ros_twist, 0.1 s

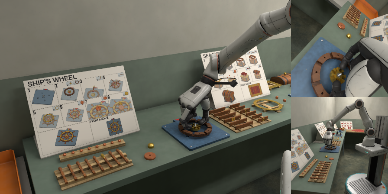R 536 -148 25, -4 0 -100, 59 81 -3, 22, tips 25 36 155, 25 95 157, 9 64 89, -14 61 79, -31 59 72. Base. Camera 279 880 603, 40 -83 -38, -90 -43 -1

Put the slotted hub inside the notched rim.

twist: {linear: {x: 0.000, y: 0.000, z: 0.000}, angular: {x: 0.00, y: 0.00, z: 0.00}}
gripper: {position: 0.007}
thumb: {thumb_x: -0.005, thumb_y: -0.037, thumb_z: 0.017}
index: {index_x: -0.013, index_y: 0.032, index_z: 0.014}
middle: {middle_x: 0.000, middle_y: 0.000, middle_z: 0.000}
ring: {ring_x: 0.000, ring_y: 0.000, ring_z: 0.000}
little: {little_x: 0.000, little_y: 0.000, little_z: 0.000}
cmd_vel: {linear: {x: 0.000, y: 0.000}, angular: {z: 0.00}}
